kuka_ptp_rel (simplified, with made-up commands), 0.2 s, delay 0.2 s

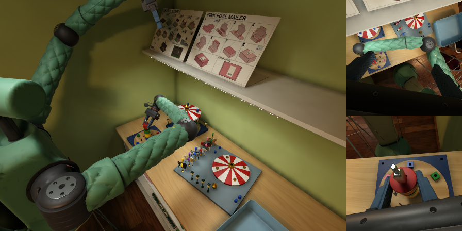R joints 85 8 -99 72 -50 97 -112, 711 161 163, -72 4 -69, 6 100 -1, 43. L joints 131 22 -87 75 127 -95 18, 741 -28 833, 12 -33 -94, -71 -69 15, 110. Torso joints 733. Base. Camera 88 -685 968, 60 55 -58, 66 -75 -4

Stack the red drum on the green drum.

R: PTP_REL {A1 -0.16, A2 -0.05, A3 -0.04, A4 -0.16, A5 -0.12, A6 -0.02, A7 -0.13}
R: GRIP(33.1)
L: PTP_REL {A1 -0.02, A2 -0.02, A3 -0.01, A4 -0.06, A5 -0.01, A6 -0.01, A7 -0.04}
